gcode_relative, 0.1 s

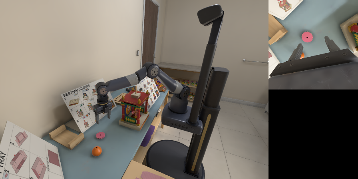R 491 472 117, 4 0 -100, -34 -94 -1, 76. Base. Camera 32 1024 632, 37 -84 -39, -91 -41 3

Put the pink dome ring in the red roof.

G91 G1 X2.6 Y12.1 Z-17.3 A0.0 B0.5 C-2.9 S76.0
